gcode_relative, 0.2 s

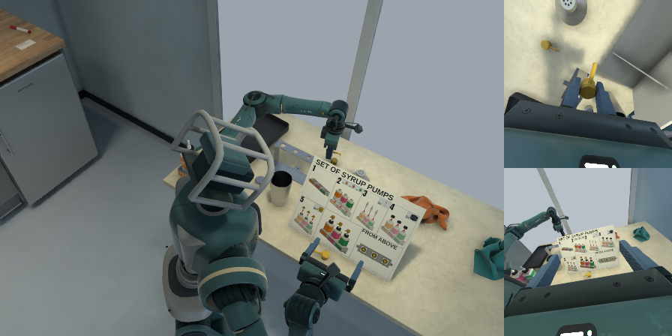R 320 -211 444, 64 73 -23, 75 -67 -3, 110. L 499 358 211, 0 1 -100, -47 -88 0, 28. Base. Camera -6 -763 1420, 12 66 -74, 99 -16 1

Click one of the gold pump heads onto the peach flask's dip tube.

T2 G91 G1 X-1.1 Y0.2 Z7.9 A0.0 B0.0 C0.0 S18.9
